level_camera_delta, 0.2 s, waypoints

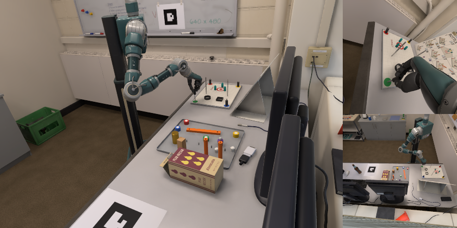R 91 584 1332, 1 100 0, 84 -1 54, 8, tips 14 35 124, 23 57 125, 6 58 125, -10 43 56, -22 42 51. Base. Camera 1420, -5 49 87, 99 10 0

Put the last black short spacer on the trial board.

R500501500501500500492t502511497i500495498m499495498r500500500l500500500 B500500500
